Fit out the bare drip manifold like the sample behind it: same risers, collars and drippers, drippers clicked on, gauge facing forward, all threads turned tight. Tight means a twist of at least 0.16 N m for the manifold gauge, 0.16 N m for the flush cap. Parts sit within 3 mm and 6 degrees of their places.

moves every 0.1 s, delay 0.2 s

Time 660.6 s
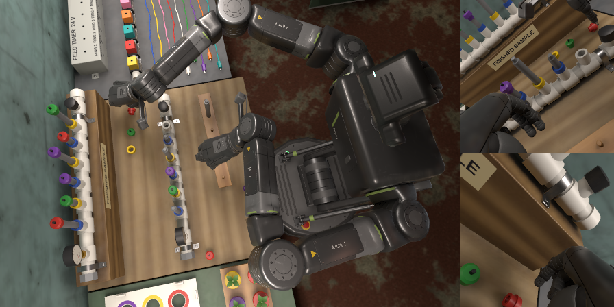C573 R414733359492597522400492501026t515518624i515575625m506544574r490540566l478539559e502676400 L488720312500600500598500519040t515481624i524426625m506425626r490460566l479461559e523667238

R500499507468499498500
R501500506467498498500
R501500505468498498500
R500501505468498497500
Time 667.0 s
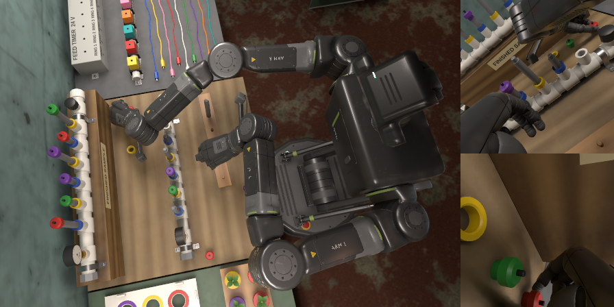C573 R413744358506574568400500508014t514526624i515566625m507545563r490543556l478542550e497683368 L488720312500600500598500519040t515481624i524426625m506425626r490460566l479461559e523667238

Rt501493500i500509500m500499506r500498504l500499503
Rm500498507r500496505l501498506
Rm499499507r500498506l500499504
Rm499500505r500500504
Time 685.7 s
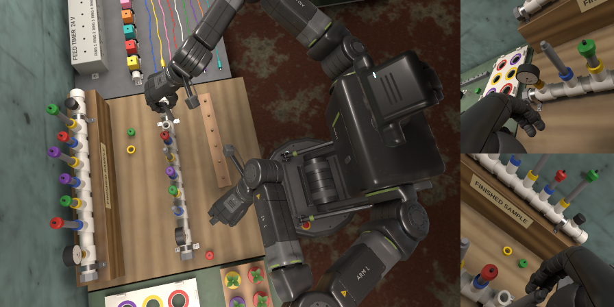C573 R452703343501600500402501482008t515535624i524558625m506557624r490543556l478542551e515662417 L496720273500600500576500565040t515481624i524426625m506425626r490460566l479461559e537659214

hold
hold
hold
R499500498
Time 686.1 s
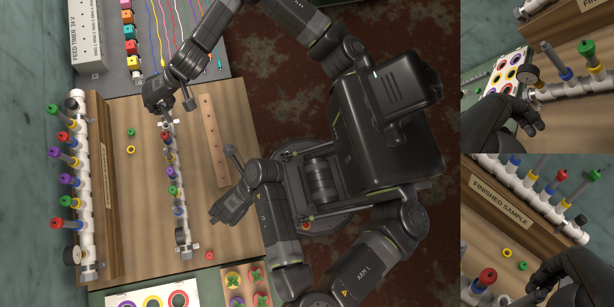C573 R451704342500600500402500482008t515535624i524558625m506557624r490543556l478542551e514662416 L496720273500600500576500565040t515481624i524426625m506425626r490460566l479461559e537659214

R497500497 L501499500
R496500495
R496499495
R497499495
R497499496
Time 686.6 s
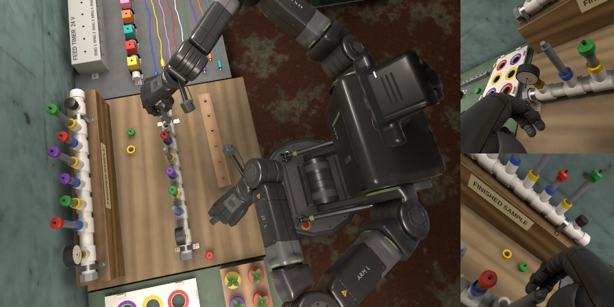C573 R449704341501600500402501482008t515535624i524558625m506557624r490543556l478542551e513662414 L496720273500600500576500565040t515481624i524426625m506425626r490460566l479461559e537659214

R497501496
R498503498i498493498m500497499
R500504499
R501505500
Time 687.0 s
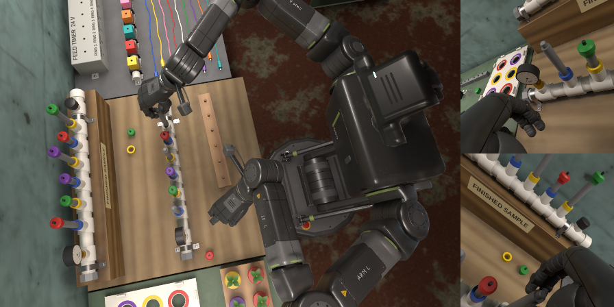C573 R448705340500600500402500482008t515535624i524558625m506557624r490543556l478542551e511663413 L496720273500600500576500566040t515481624i524426625m506425626r490460566l479461559e537659214

R502505500
R502506500
R502505500t501509498
R501505500t501507498i499494498m501498500
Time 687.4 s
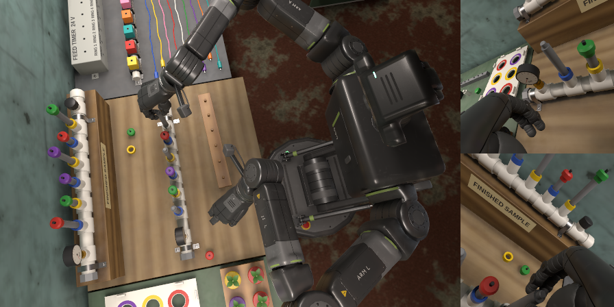C573 R448707340500600500402500482008t515535624i524558626m506557625r490543556l478542551e511663413 L496720273500600500576500565040t515481624i524426625m506425626r490460566l479461559e537659214

R501505501
R501505501l500500501
R502505501i499495498
R502504500
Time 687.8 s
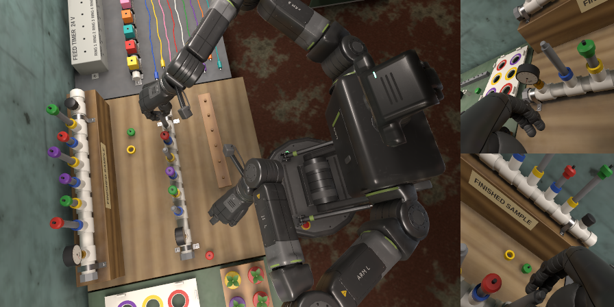C573 R448709340500600500402500482008t515535624i524558626m506558625r490543556l478542551e511665413 L496720273500600500576500565040t515481624i524426625m506425626r490460566l479461559e537659214

R502503500
hold
Rt501509497i499494498l501500500
hold
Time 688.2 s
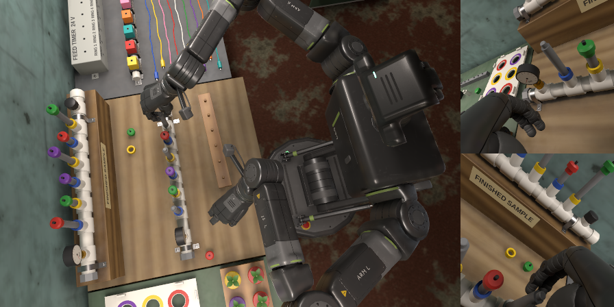C573 R448711340500600500402500482008t515535624i524558625m507558625r490543556l478542551e511665414 L496720273500600500576500565040t515481624i524426625m506425626r490460566l479461559e537659214

Rt501507498i499495499
Rt500503499i499498499m500499499
R501500499t500499500i500501500m500501500l499500500
Rt500499500
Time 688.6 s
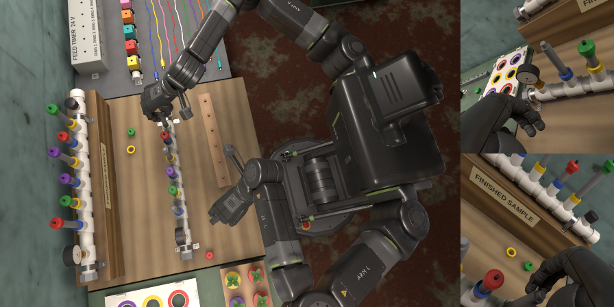C573 R448712340500600500402500482008t515535624i525558625m507558625r490543556l478542551e511666414 L496720273500600500576500565040t515481624i524426625m506425626r490460566l479461559e537659214

Rt500498500i500502500m500502500
R501499500t500498500i500502500m500503500
Rt500496500i500505500m500506500r500500501l501500501
Rt500494500i500507500m500508500r500499502l501499503
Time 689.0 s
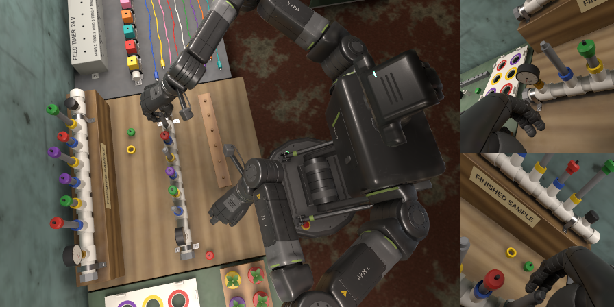C573 R448712340500600500402500482012t514532624i525560625m507560625r490543556l477542551e511666414 L496720273500600500576500565040t515481624i524426625m506425626r490460566l479461559e537659214

Ri499506500r500498506l502498505
Rr500499503l501499503
R501491500t501498500r500499506l501498504
R501483500t501499500r500499505
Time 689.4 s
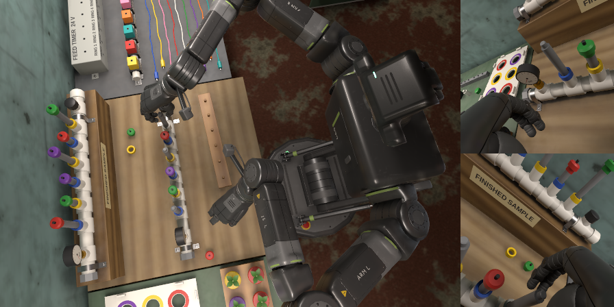C573 R448712340500600500402500482024t514527624i524567625m507567625r490542559l478541554e511666414 L496720273500600500576500565040t515481624i524426625m506425626r490460566l479461559e537659214

R501476499l501499503
R501478499
R501484499r500500501l500500501
R501492500l500500501
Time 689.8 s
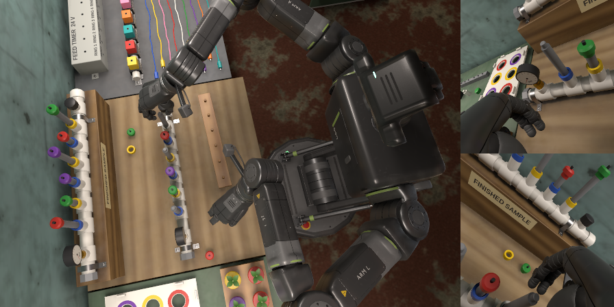C573 R448707340500600500402500482027t515526624i524568625m507568625r490541565l479539558e512664414 L496720273500600500576500565040t515481624i524426625m506425626r490460566l479461559e537659214

hold
hold
hold
hold
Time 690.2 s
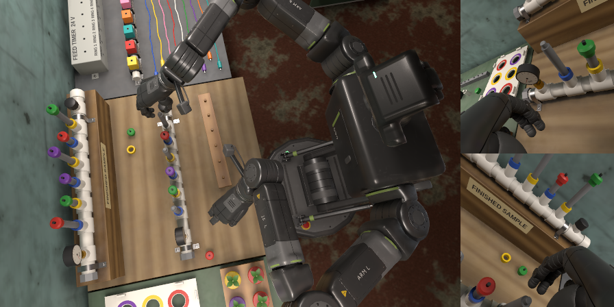C573 R448703340500600500402500482027t515526624i524568625m507568625r490541566l478539559e512663413 L496720273500600500576500565040t515481624i524426625m506425626r490460566l479461559e537659214

Rt500497501i500504501m499498499
Rt499487502i498515502m498486489
Rt500474501i496528501m499476471
Rt500468499i495531498m500480458
Rt501475497i494522496m501493465
Ri495510497m501499482
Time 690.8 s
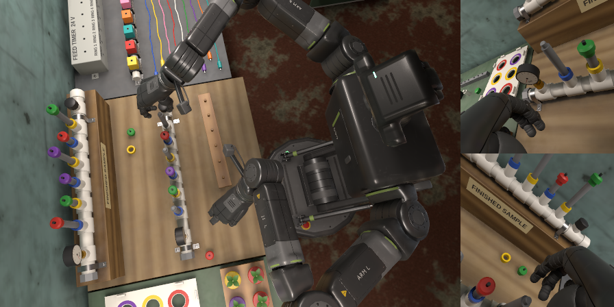C573 R448703340500600500402500482040t514513626i522584628m505553612r490541566l478539559e512663413 L496720273500600500576500565040t515481624i524426625m506425626r490460566l479461559e537659214

Rm501499494
Rm500499496
R501498499t500501500i500498500
R499496495499499500500t500507501i500493501
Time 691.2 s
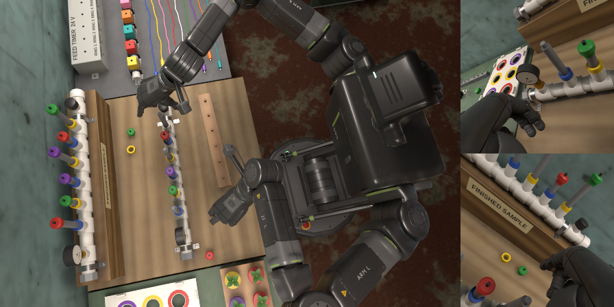C573 R448703340500600500402500482071t515489623i515605624m506544578r490541566l478539559e512663413 L496720273500600500576500565040t515481624i524426625m506425626r490460566l479461559e537659214

R495494488498499500500t500512501i500488501e496496490
R489500478497497499500t500514501i500486501e490498483
R483510469495496498500t500512500i500486500
R477520465493494498500t500512500i500487500
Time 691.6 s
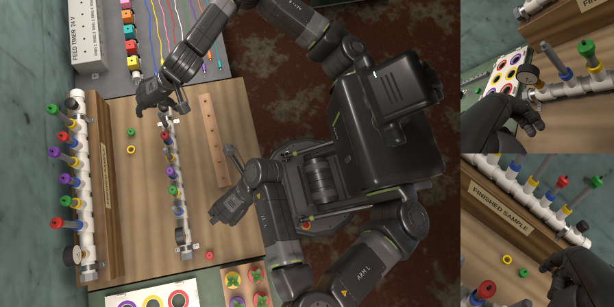C573 R446702338501600498402500481056t516498624i515595625m506544574r490541566l478539559e510662410 L496720273500600500576500566040t515481624i524426625m506425626r490460566l479461559e537659214

R471525467492493498500t500513500i500488500
R464527477491492498500t500503500i500498500
R459527487491491497500t500506500i500494500m500500498r500500499l501500499
R456530498490492498500t500501500i500497500m501500500r500499500l501500500
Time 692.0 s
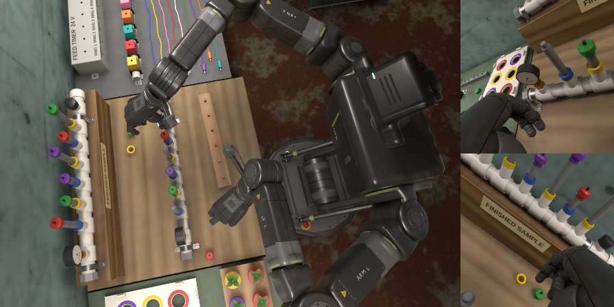C573 R438709326504600491403502474036t515511625i515580625m506544574r490541566l478539559e505666403 L496720273500600500576500565040t515481624i524426625m506425626r490460566l479461559e537659214

R458533504490492498500t500503500
R466539506491493498500t500504500m500500501r500500501e492532479
R476543505493494499500i500496500r500501500
R488539503495496500500t500501500i500499500
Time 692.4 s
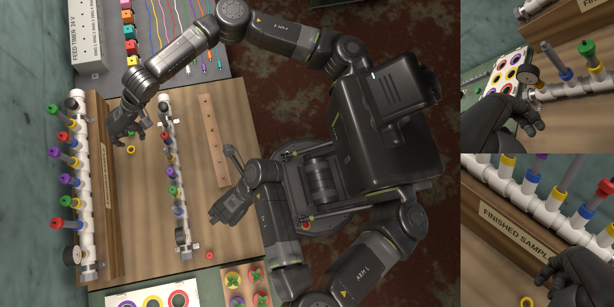C573 R423720323510598480407502464030t515515625i515576625m507544574r490540566l479539559e500678394 L496720273500600500576500565040t515481624i524426625m506425626r490460566l479461559e537659214

R496531502497497500500t500501500
R500517501i500502500
R501507500
hold
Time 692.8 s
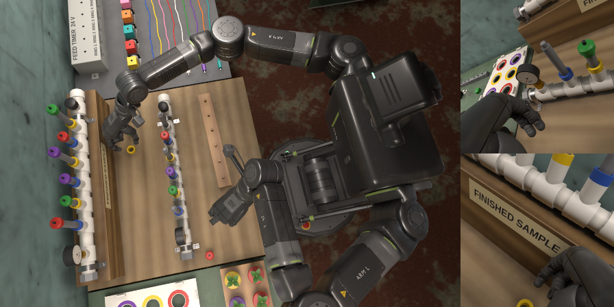C573 R416735324513596474410501457026t516518625i515574625m506544574r490541566l479539559e498688389 L496720273500600500576500565040t515481624i524426625m506425626r490460566l479461559e537659214

hold
R502508499t500501500i500499500
R502517499t500506499i500495499m500500499r500500499l500500499
R502519499t500503500i500498500m500500501r500499500l500500501
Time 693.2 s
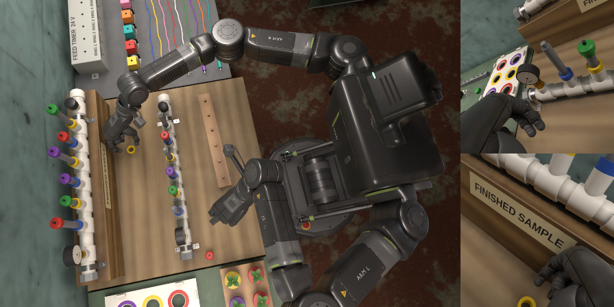C573 R416737324513596473410500457026t516518625i515576625m506544574r490541566l479539559e498690389 L496720273500600500576500565040t515481624i524426625m506425626r490460566l479461559e537659214

R501511499t499505500i499496500m500500501l500500501
R501504500i499497500r500500501
R501501500t500504500i500496500
Rt500504500i500495500
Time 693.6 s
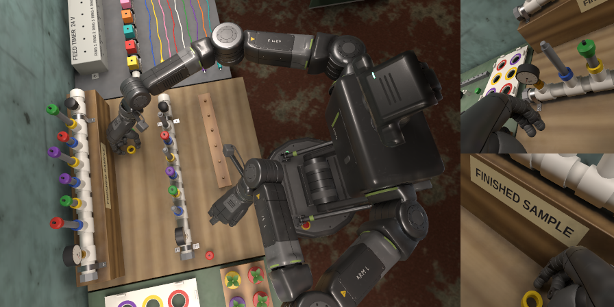C573 R416744324513596474410500457019t515523624i515572625m506543575r490540566l479539560e499693388 L496720273500600500576500565040t515481624i524426625m506425626r490460566l479461559e537659214

Rt500505500l500500499
Rt500505500i500496500
Rt499505500i500495500
Rt499506500
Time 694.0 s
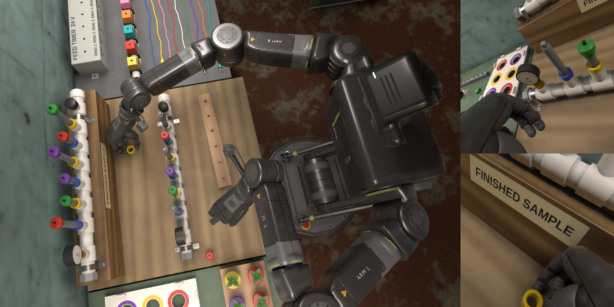C573 R416744324513596474410500457014t516527625i515567625m506543575r490540566l479539560e499693388 L496720273500600500576500565040t515481624i524426625m506425626r490460566l479461559e537659214

R502493500500501500500t500504499i501497499m500500499r500500499
R502482501t500509497i501494498m500500497r500500498l501500498
R505466503500503500500t501511496i502491497r500500497e501480510
R512453505500504500500t500506498i500494498m500500497r500500497l501500497e504472519
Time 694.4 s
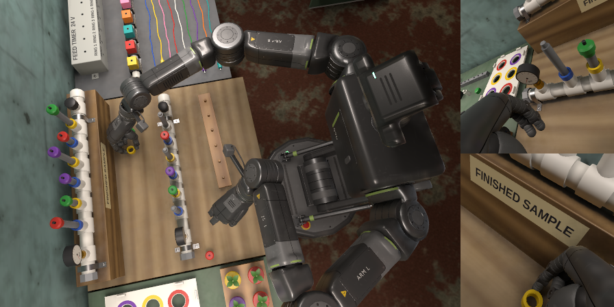C573 R416743324513596474409501458012t515528625i515566626m506544574r490540566l478539559e499693388 L496720273500600500576500565040t515481624i524426625m506425626r490460566l479461559e537659214

R520446509500506500500t500504499i500495499m500500497r500500497e508468528
R526447513500507500500m500500497r500500497l500500498
R530450516500509500500t501506499i501494499m500500497r500500497l500501498
R534454517500509500500t501508498i501492498m500500497r500500497l500501498
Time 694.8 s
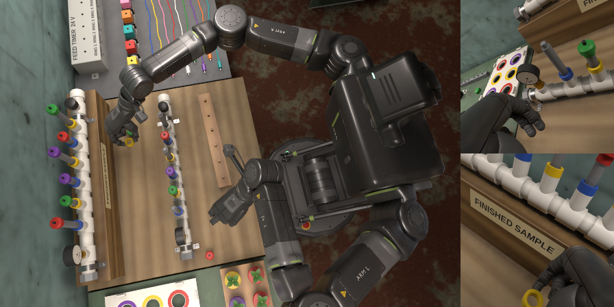C573 R421726326511596473407500463011t515529624i515566625m506544570r490540562l479539556e500684395 L496720273500600500576500565040t515481624i524426625m506425626r490460566l479461559e537659214

R537455518500509500500t501509498i501491498m500500497l500501498
R539456519500508500500t501510497i502490497m500500497r500501498l500501498e520476531
R538462519500507499500t501511497i502489497m500500497r500501498l500501498
R537470518500505499500r500501498
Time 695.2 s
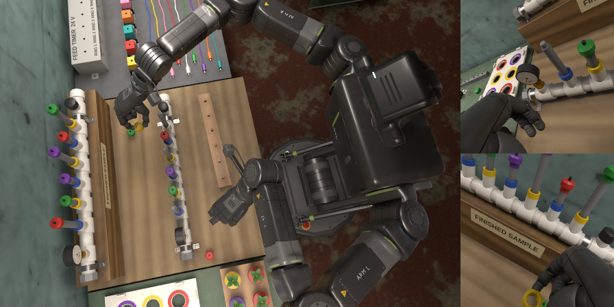C573 R433709333507596471403500475011t516529624i515565625m506544566r490540559l479540553e507674409 L496720273500600500576500565040t515481624i524426625m506425626r490460566l479461559e537659214

R530484514500504499500m500501498l500501499
R520499509r500501499l500501499
R510509504
Rt501507498i501493498r499501499
